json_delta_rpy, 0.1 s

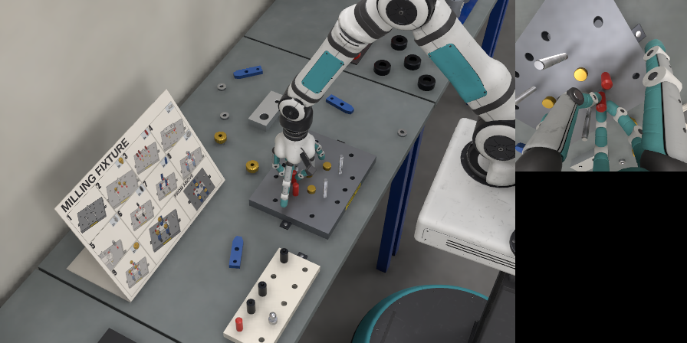R 517 31 65, 1 1 -100, 99 -14 1, 10, tips 0 -13 145, 96 -31 143, 8 11 146, -7 10 146, -90 -29 145. Base. Camera 43 1153 1497, 30 -58 -76, -90 -43 -2

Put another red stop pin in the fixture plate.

{"arm": {"position": {"x": -0.2, "y": -0.4, "z": -2.3}, "grip": 0.00}}
